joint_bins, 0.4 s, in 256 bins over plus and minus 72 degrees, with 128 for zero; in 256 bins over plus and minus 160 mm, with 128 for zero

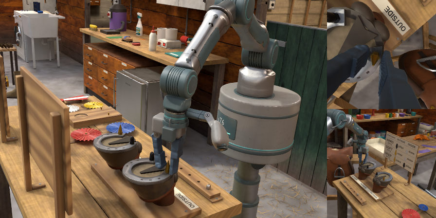R joints -35 56 67 -1 56 -3, 604 396 136, 1 -1 -100, -62 79 -1, 22. Torso joints 341. Base. Camera 1004 1180 622, -40 -85 -34, -91 40 5

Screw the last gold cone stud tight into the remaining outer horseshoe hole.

129 126 132 128 126 43 64 128 128 128 128
